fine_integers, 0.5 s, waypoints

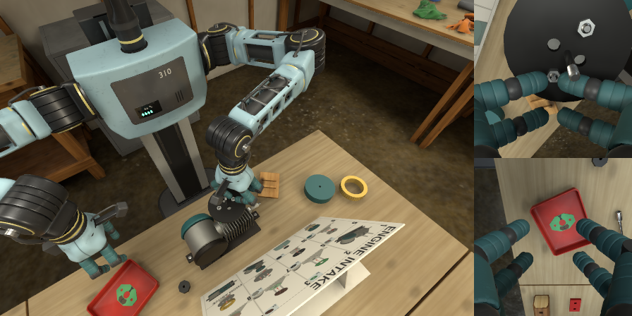R 411 -266 216, 0 0 -100, 100 0 0, 41, tips 18 -29 131, 19 29 131, -19 28 131, -19 -29 131. L 437 43 177, 0 0 -100, -87 -50 0, 7, tips 19 11 109, 19 -12 109, -19 -11 109, -19 12 109. Base. Camera 706 -87 723, -54 28 -79, 54 84 -7
41091,-26567,21641,-22203,-22192,-41,4140,1830,-2875,13118,1857,2886,13105,-1857,2844,13103,-1857,-2865,13080,43672,4310,17750,27170,-15745,-44,663,1855,1116,10896,1857,-1167,10923,-1857,-1131,10891,-1857,1153,10908,0,0,0

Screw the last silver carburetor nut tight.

41107,-26572,21631,-22209,-22197,-30,4181,1831,-2897,13121,1857,2873,13106,-1857,2863,13079,-1857,-2879,13059,44630,4486,17778,21892,-22512,-78,695,1855,1110,10901,1857,-1197,10915,-1857,-1091,10858,-1857,1159,10894,6,-2,0
